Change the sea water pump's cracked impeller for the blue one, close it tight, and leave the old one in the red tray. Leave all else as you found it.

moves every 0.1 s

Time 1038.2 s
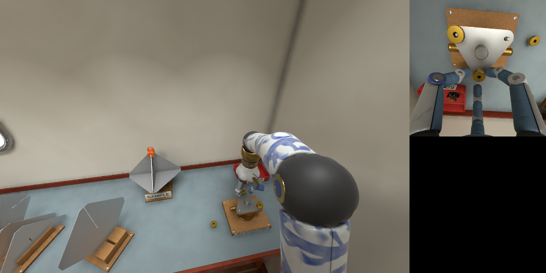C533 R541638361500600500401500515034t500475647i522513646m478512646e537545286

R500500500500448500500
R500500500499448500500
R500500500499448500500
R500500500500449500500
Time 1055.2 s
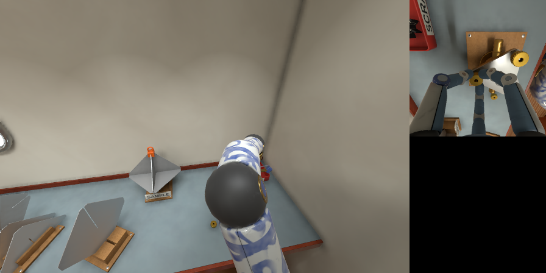C533 R541641361500600500466500406019t500482646i513503645m485514646e510554290

R501498500
Ri483504493m513474487
hold
R501498500500500500500t500510496i491502497m511489494e496502502
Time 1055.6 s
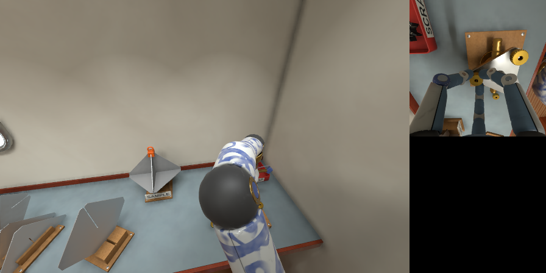C533 R541641361500600500465500406019t500482646i513504645m485513646e509554290

R501498500500499500500t500501500i499500500m501498500e494504502
R500498500t500499500i501500500m499500500e496503501
R500498500t500498500i501501500m498499500
R500497500t500498499i501501499m498499499
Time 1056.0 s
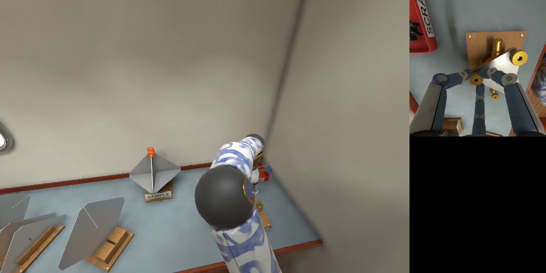C533 R541641361500600500466500406023t500480647i514504645m483516647e507555290

R500492500500501500500t500498499i502501499m498500499e497501500
R500488500500497500500t500494500i508506500m494501499e494503499
R500485500500487500500i508507502m494500500e495502499
R496485497499474500500i506507502m496499500e501495493
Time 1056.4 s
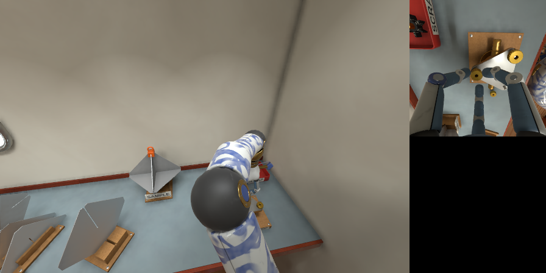C533 R541636361500600501473501404033t500475646i520509645m478516646e505556289

R487488491499462500500t500498500m498498500
R480492486499454500500
R475496483499450500500i501501500
R473499482499447500500i501501500e521481473
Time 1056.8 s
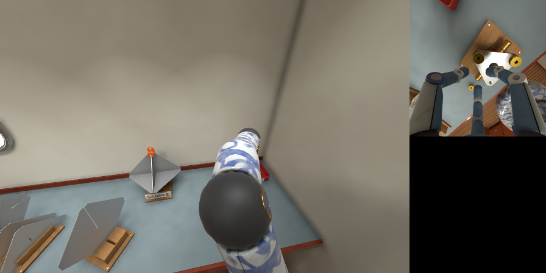C533 R533632355500600500538500408038t500473646i523513646m477514646e510549280

R473500482499447500500
R473499482499447500500
R473500482499447500500
R473502481499447501500
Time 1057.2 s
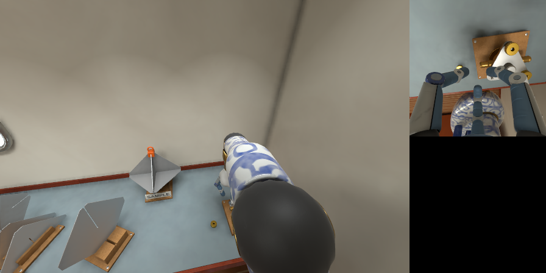C533 R521632347501600500594499465038t500473646i523513646m477514646e520542270

R474505482499448501500
R476510483499447500500
R479517486499447500500
R484523489499447500500
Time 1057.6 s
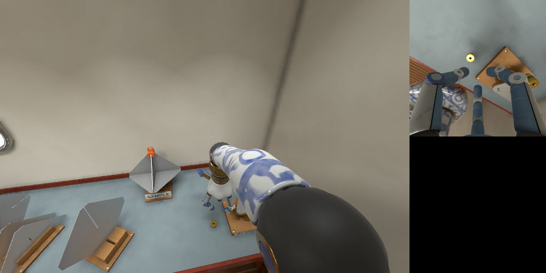C533 R511637340501600500590499544038t500473646i523513646m477514646e524540267

R490528493499447500500e492503506
R495530496499449501500e490504510
R498529498499451501500e492505512
R501526499500456500500e494505512
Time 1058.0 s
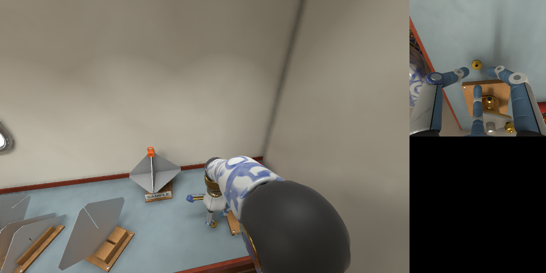C533 R507650337500600500533500594038t500473646i523513646m477514646e520542271

R501521500500465500500
R500514500500476500500
R500506500500489500500
hold
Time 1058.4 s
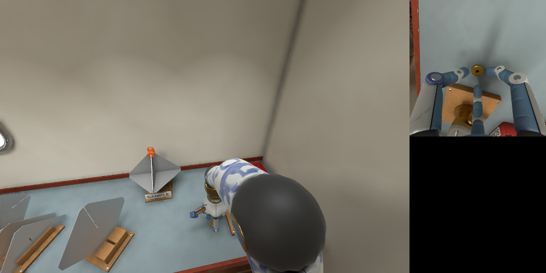C533 R508656337500600500496500600038t500473646i523513646m477514646e519544274

hold
hold
R499506498t500504500i496498500m504498500
R499512498
